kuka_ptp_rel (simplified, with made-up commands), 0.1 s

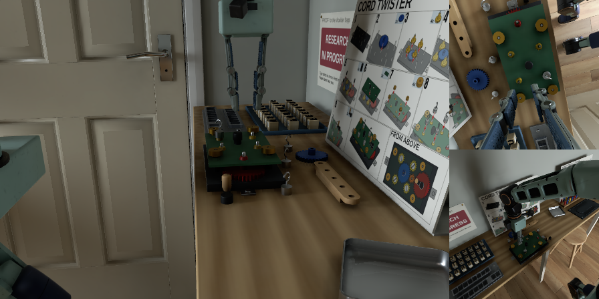R joints -18 22 1 95 0 62 109, 501 161 118, 0 1 -100, -100 0 0, 30. Torso joints 283. Base. Camera 401 -610 261, 7 95 -30, 100 -8 -2

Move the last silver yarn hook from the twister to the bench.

PTP_REL {A1 -0.21, A2 -2.28, A3 0.03, A4 3.26, A5 0.04, A6 -0.99, A7 0.23}
